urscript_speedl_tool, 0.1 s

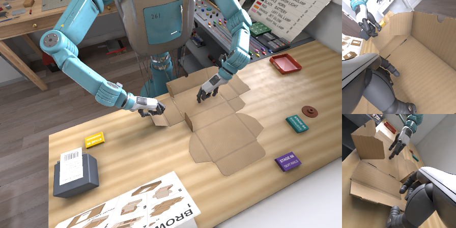R -98 582 374, 17 99 0, 98 -17 6, 19, tips 16 22 106, 17 70 107, 6 44 74. L 148 614 487, 0 100 -1, 88 0 47, 46, tips 15 -5 123, 15 -89 124, 6 -44 74. Base. Camera 1369, -4 84 54, 100 4 0

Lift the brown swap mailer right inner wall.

speedl(in_tool([0.021, 0.050, -0.029, 0.00, 0.00, 0.00]), a=5) # right
rq_move(215) # right
set_thumb([0.002, 0.010, -0.001]) # right
set_index([0.000, 0.000, 0.000]) # right
set_middle([0.000, 0.000, 0.000]) # right
speedl(in_tool([0.000, 0.000, 0.000, 0.00, 0.00, 0.00]), a=5) # left
rq_move(171) # left
set_thumb([0.000, 0.000, 0.000]) # left
set_index([0.000, 0.000, 0.000]) # left
set_middle([0.000, 0.000, 0.000]) # left
set_base([0.000, 0.000, 0.00])
